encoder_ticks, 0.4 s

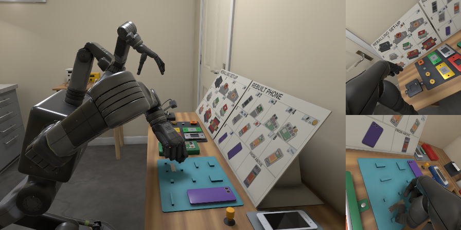R joints 151 32 -113 125 -88 100 -45, 475 -169 30, 1 -1 -100, 61 -79 1, 9, tips 18 30 107, 18 64 108, 6 43 74, -10 40 66, -22 39 59. L joints 160 62 -76 107 103 -111 48, 419 291 271, 0 0 -100, -100 0 0, 96, tips 15 12 123, 21 -106 124, 4 -106 125, -13 -107 122, -28 -104 102. Torso joints 75. Base. Camera 387 -841 419, 12 94 -31, 99 -13 0
3772,2412,767,3467,1052,3185,1542,9,18,30,107,18,64,108,6,43,74,-10,40,66,-22,39,59,3868,2749,1179,3264,3224,783,2599,96,15,12,123,21,-106,124,4,-106,125,-13,-107,122,-28,-104,102,75,0,0,2048

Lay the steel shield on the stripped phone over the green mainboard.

3772,2582,785,3582,887,3018,1157,6,18,35,103,19,57,104,7,43,74,-10,40,65,-22,39,59,3866,2750,1178,3264,3223,784,2598,96,15,12,123,21,-106,124,4,-106,125,-13,-107,122,-28,-104,102,75,0,0,2048
